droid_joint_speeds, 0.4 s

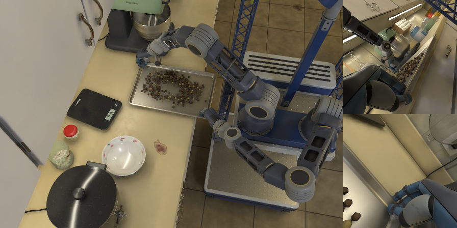R joints 104 48 -20 92 91 29 -101, -34 -718 15, 0 -6 -100, -3 -100 6, 0, tips 19 34 101, 22 50 105, 5 43 104, -11 42 102. L joints -15 85 72 121 0 0 -95, 200 -356 13, -41 -40 -82, 58 57 -57, 0, tips 13 -31 105, 18 -43 106, 3 -42 104, -10 -47 103. Torso joints 560. Camera 1013 -343 1341, -51 -11 -86, -20 98 -1

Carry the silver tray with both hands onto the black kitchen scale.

[-0.02, -0.07, -0.03, 0.02, -0.09, 0.02, 0.10, 1.00, 0.000, 0.000, 0.000, 0.002, -0.003, -0.002, 0.000, 0.000, 0.000, 0.000, 0.000, 0.000, -0.01, -0.07, 0.04, 0.01, 0.04, 0.00, 0.05, 1.00, 0.003, -0.011, -0.009, -0.001, 0.009, -0.006, -0.001, 0.007, -0.002, 0.000, 0.004, -0.001, 0.001]
